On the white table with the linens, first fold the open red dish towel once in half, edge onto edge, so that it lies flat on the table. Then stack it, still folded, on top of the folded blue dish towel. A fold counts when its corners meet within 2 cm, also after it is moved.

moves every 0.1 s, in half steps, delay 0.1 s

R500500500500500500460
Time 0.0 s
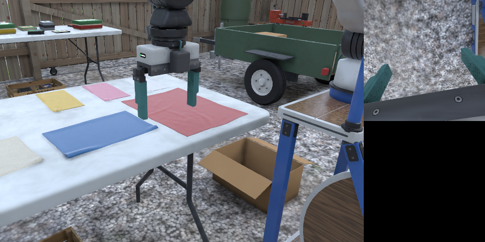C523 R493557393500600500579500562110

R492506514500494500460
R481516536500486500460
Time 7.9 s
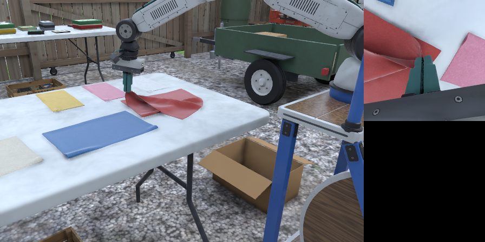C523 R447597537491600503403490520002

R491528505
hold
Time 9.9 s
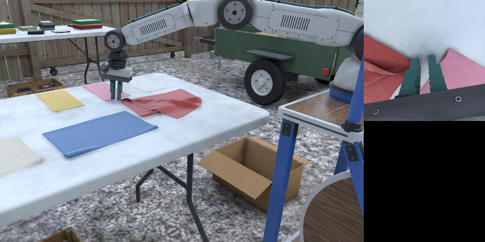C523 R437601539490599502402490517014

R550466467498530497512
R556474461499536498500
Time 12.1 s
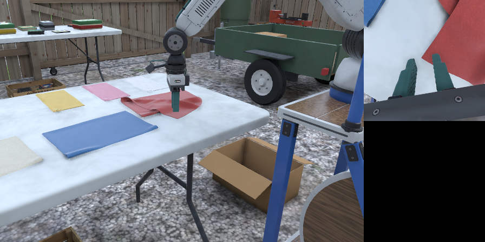C523 R496596498500600500486500599026

R505514502500502500500
R509526500
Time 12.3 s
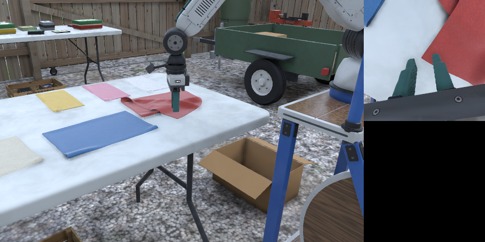C523 R496598498500600500487500599026

R509530500500502500500
R507528501500504500500
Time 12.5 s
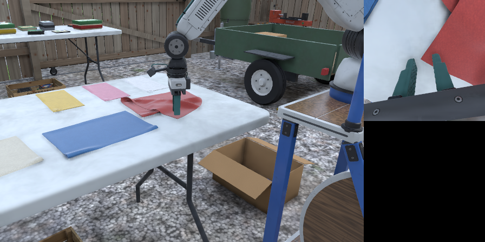C523 R497601498500600500488500599026

R503522501
R503516501500502500492
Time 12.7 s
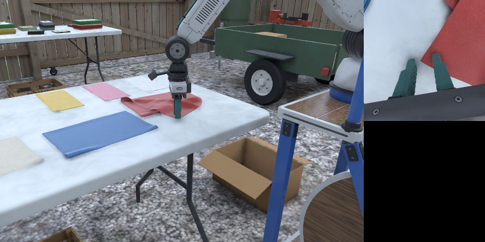C523 R498604498501600500489500599026

R500508504
R499502507500500500484
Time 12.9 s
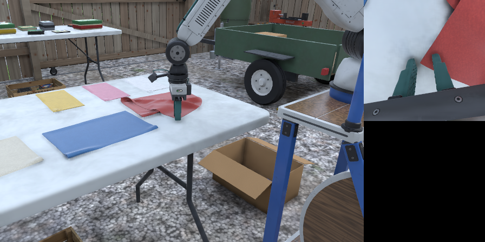C523 R498604498500600500489500599022

R500502509
R500504509500500500495
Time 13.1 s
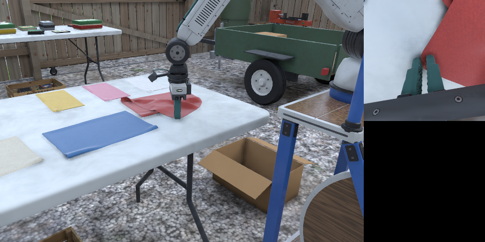C523 R498604499500600500489500599009

R499504510500500500495
R498504508
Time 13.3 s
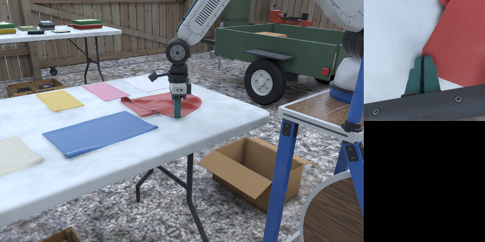C523 R498604500500600500489500599002

hold
R502504503
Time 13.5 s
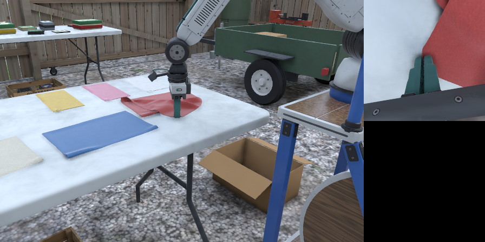C523 R497604501500600500489500599002

hold
hold
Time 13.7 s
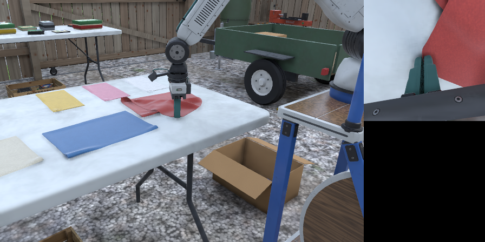C523 R497604501500600500489500599002

hold
R493482516494502501500
R485460531487506501500
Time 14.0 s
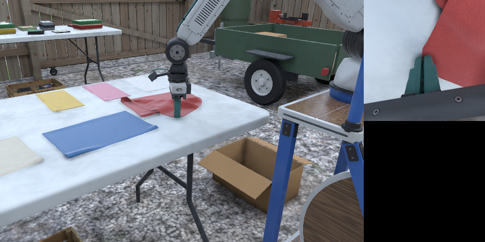C523 R497604501500600500489500599002

R480450550482508501500
R477456566479508500500
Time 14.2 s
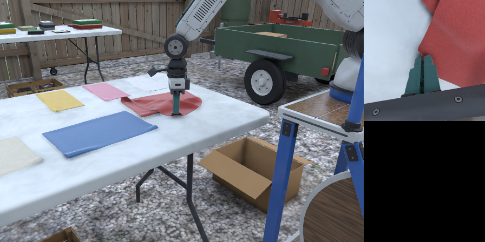C523 R495599506500600494492506600002

R478464579479510500500
R482472582479510500500
